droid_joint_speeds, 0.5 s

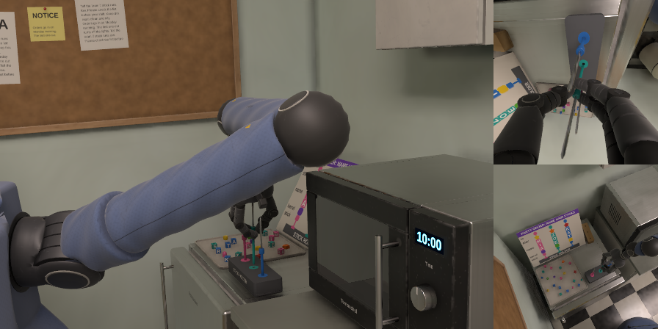R joints 44 126 -30 136 -60 18 19, 443 -601 152, 43 -1 -90, -26 96 -13, 1, tips 0 -13 177, 15 6 176, -15 14 179. Torso joints 482. Base. Camera -1040 -617 597, 98 2 -18, 1 -100 -5

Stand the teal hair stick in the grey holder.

[0.00, 0.00, -0.01, 0.00, 0.00, -0.01, 0.00, 1.00, 0.000, 0.000, 0.000, 0.000, 0.000, 0.000, 0.000, 0.000, 0.000, 0.000, 0.000, 0.000, 0.000]
